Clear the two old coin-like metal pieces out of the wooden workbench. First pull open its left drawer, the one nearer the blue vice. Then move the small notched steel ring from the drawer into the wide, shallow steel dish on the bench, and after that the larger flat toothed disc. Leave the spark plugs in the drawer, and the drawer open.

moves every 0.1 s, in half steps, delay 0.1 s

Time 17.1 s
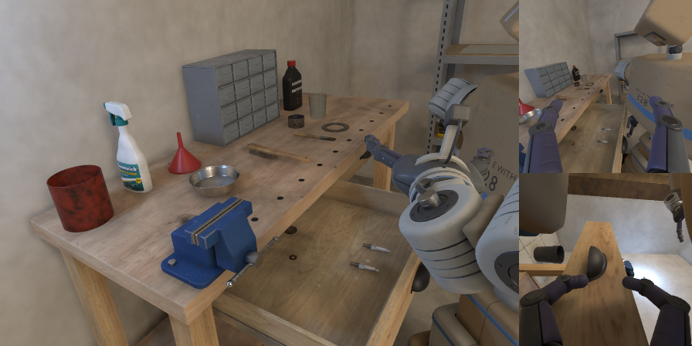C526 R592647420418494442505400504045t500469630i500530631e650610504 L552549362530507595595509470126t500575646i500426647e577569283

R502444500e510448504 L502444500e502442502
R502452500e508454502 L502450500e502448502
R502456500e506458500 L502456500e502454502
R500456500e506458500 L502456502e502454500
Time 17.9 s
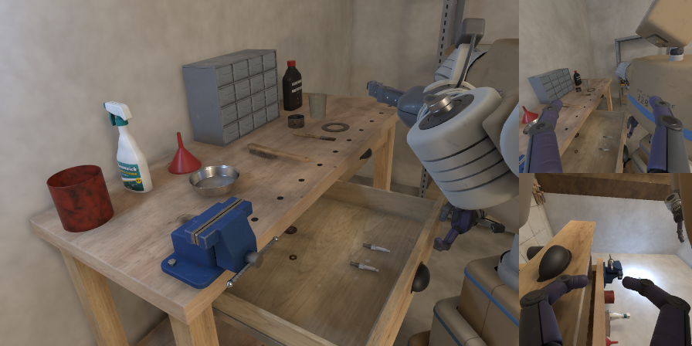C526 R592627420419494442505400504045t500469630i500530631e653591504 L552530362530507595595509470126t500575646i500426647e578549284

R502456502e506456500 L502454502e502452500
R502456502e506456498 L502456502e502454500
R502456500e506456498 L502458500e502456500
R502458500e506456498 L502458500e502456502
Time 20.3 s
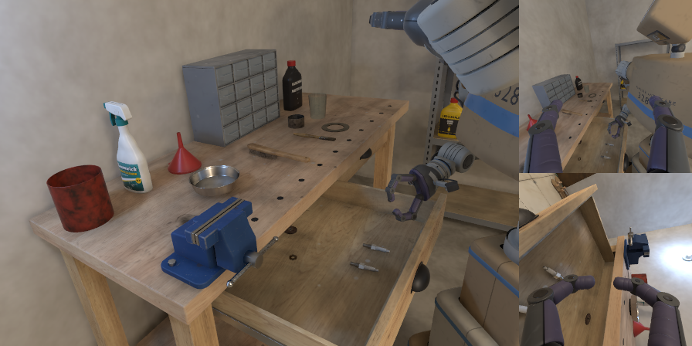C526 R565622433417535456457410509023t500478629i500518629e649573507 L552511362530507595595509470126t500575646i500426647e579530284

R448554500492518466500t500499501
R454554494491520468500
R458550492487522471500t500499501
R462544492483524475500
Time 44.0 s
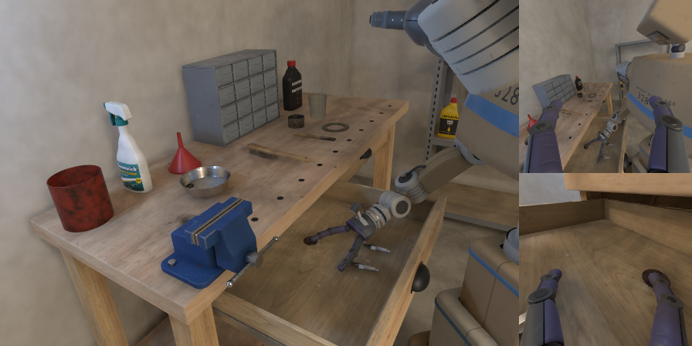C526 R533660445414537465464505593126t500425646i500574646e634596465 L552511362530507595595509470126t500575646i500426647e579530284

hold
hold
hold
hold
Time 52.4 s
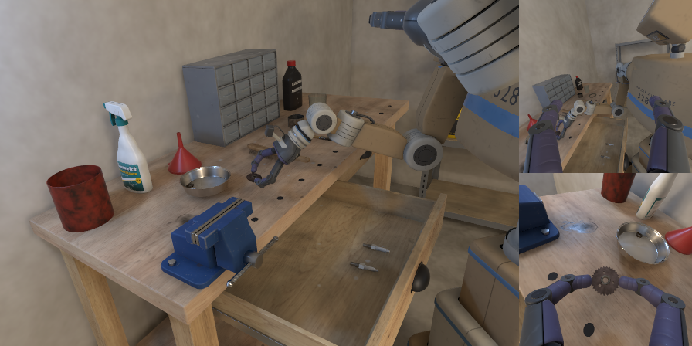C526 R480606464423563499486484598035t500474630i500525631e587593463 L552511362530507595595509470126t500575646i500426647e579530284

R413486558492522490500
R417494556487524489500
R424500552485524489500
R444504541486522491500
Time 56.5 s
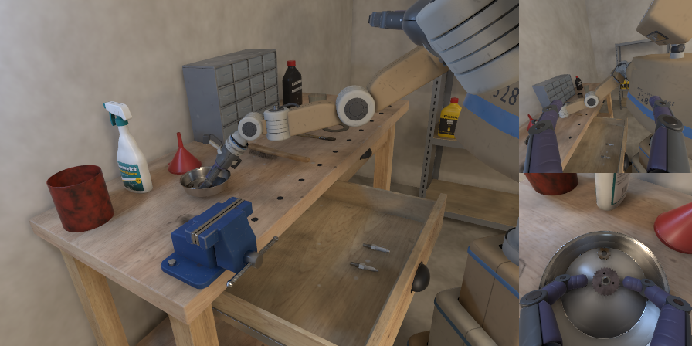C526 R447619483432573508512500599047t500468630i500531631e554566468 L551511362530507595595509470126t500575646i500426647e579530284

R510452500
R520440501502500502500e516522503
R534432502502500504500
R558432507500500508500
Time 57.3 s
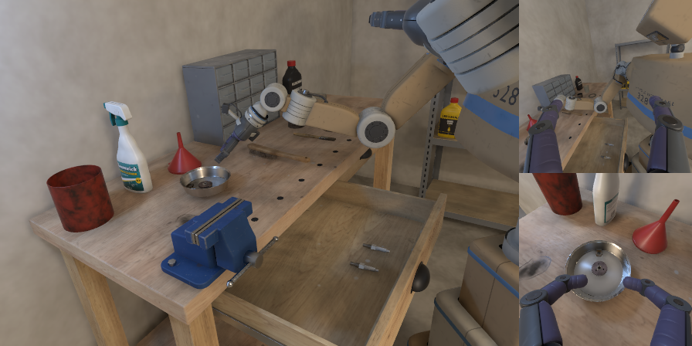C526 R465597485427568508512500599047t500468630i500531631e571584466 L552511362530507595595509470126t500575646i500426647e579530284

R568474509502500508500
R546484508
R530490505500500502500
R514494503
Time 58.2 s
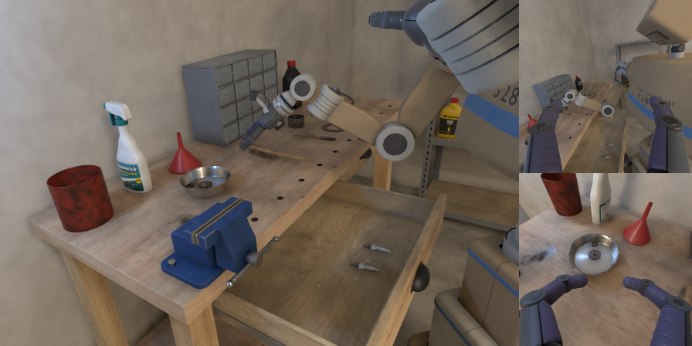C526 R478592488424564509512500599047t500468630i500531631e578588462 L552511362530507595595509470126t500575646i500426647e579530284

hold
R502498500
hold
hold
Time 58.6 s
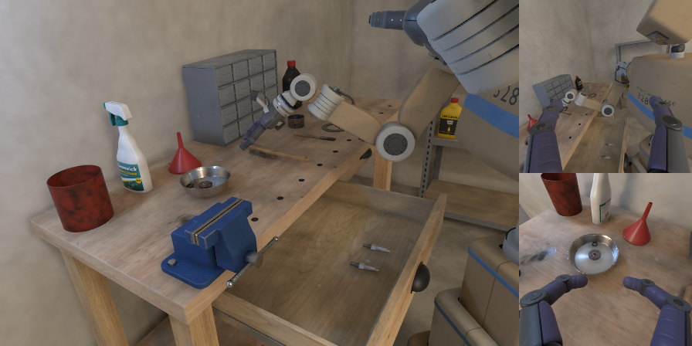C526 R478592488424564509512500599047t500468630i500531631e578588462 L552511362530507595595509470126t500575646i500426647e579530284

hold
hold
hold
hold
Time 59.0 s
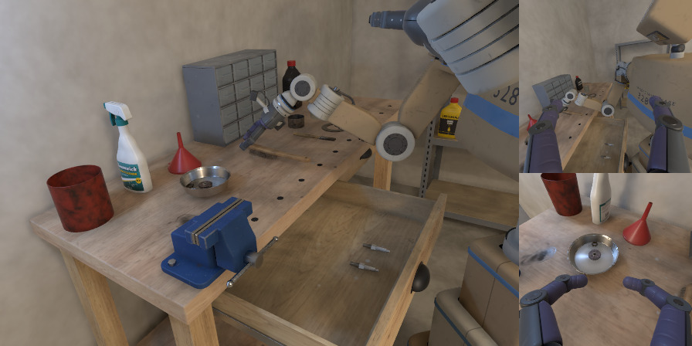C526 R478592488424564509512500599047t500468630i500531631e578588462 L552511362530507595595509470126t500575646i500426647e579530284

done
